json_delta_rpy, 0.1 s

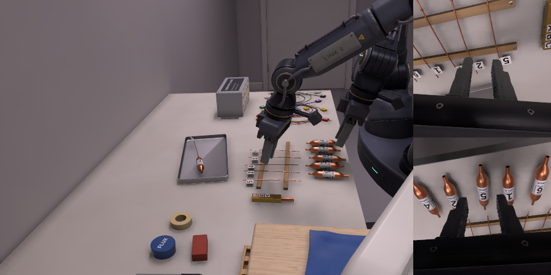R 294 98 72, 33 -9 -94, 25 97 0, 36. L 499 171 71, 22 -13 -97, 46 89 -2, 24. Camera 577 1041 517, 8 -91 -40, -99 -5 -9

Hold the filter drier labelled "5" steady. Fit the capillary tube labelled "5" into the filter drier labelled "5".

{"left": {"position": {"x": -12.6, "y": 6.0, "z": 0.5}, "rotation": {"roll": 0.3, "pitch": 0.6, "yaw": 4.1}}}
